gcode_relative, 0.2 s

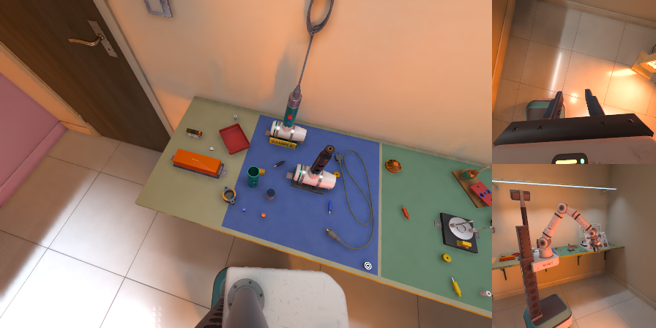R 487 -354 184, 29 2 -96, 9 -100 0, 42. Base. Head 93 63. Camera -80 212 739, -2 45 -89, 100 5 0

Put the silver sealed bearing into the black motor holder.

G91 G1 X0.0 Y0.0 Z0.0 A0.0 B0.0 C0.5 S42.3
M100 (base) 1.9 -1.4 6.4
